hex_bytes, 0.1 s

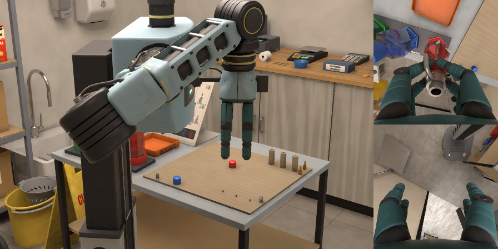R 89 352 921, 0 100 0, 11 0 99, 112, tips 19 -66 131, 19 66 131, -19 66 131, -19 -66 131. L -215 615 1921, -2 100 -4, 95 1 -32, 3, tips 20 8 128, 19 -11 129, -19 -14 130, -19 15 131. Base. Camera 839, 0 33 94, 100 1 0

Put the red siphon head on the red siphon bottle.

8008008008008008000008008008008008008008008008008008008008057F2806800800800FFF800800800800800800800800800800800800800800800
